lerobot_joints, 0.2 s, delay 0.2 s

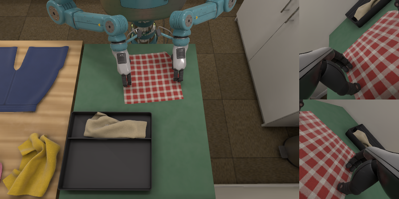R joints 16 24 -50 122 -10 -84 54, 389 -100 18, 2 0 -100, 100 1 2, 44, tips 15 17 125, 21 76 125, 4 76 126. L joints 13 25 -48 123 -10 -84 54, 387 112 18, 2 0 -100, -100 -2 -2, 44, tips 15 -18 124, 21 -76 125, 4 -76 125. Torso joints 289. Base. Camera 782 -47 699, -38 4 -93, 10 100 1
{"right_j1.pos": 15.6, "right_j2.pos": 24.2, "right_j3.pos": -50.4, "right_j4.pos": 121.8, "right_j5.pos": -9.5, "right_j6.pos": -84.2, "right_j7.pos": 54.4, "right_grip.pos": 46, "right_thumb_x.pos": 15.1, "right_thumb_y.pos": 17.1, "right_thumb_z.pos": 124.5, "right_index_x.pos": 21.1, "right_index_y.pos": 76.3, "right_index_z.pos": 125.2, "right_middle_x.pos": 4.3, "right_middle_y.pos": 76.0, "right_middle_z.pos": 125.6, "left_j1.pos": 13.3, "left_j2.pos": 24.6, "left_j3.pos": -48.1, "left_j4.pos": 122.9, "left_j5.pos": -10.4, "left_j6.pos": -84.1, "left_j7.pos": 53.8, "left_grip.pos": 46, "left_thumb_x.pos": 15.3, "left_thumb_y.pos": -17.7, "left_thumb_z.pos": 124.2, "left_index_x.pos": 21.3, "left_index_y.pos": -76.4, "left_index_z.pos": 125.4, "left_middle_x.pos": 3.9, "left_middle_y.pos": -76.5, "left_middle_z.pos": 125.3, "t1.pos": 288.7, "forward.pos": 0.0, "left.pos": 0.0, "turn_left.pos": 0.0}

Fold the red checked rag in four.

{"right_j1.pos": 15.4, "right_j2.pos": 24.3, "right_j3.pos": -50.6, "right_j4.pos": 120.9, "right_j5.pos": -9.8, "right_j6.pos": -83.1, "right_j7.pos": 54.5, "right_grip.pos": 45, "right_thumb_x.pos": 15.1, "right_thumb_y.pos": 16.9, "right_thumb_z.pos": 124.5, "right_index_x.pos": 21.2, "right_index_y.pos": 75.9, "right_index_z.pos": 125.5, "right_middle_x.pos": 4.3, "right_middle_y.pos": 76.1, "right_middle_z.pos": 125.6, "left_j1.pos": 13.0, "left_j2.pos": 24.7, "left_j3.pos": -48.2, "left_j4.pos": 122.0, "left_j5.pos": -10.7, "left_j6.pos": -82.9, "left_j7.pos": 54.1, "left_grip.pos": 47, "left_thumb_x.pos": 15.1, "left_thumb_y.pos": -17.5, "left_thumb_z.pos": 124.2, "left_index_x.pos": 21.4, "left_index_y.pos": -75.9, "left_index_z.pos": 125.5, "left_middle_x.pos": 3.7, "left_middle_y.pos": -76.0, "left_middle_z.pos": 125.1, "t1.pos": 288.5, "forward.pos": 0.0, "left.pos": 0.0, "turn_left.pos": 0.0}
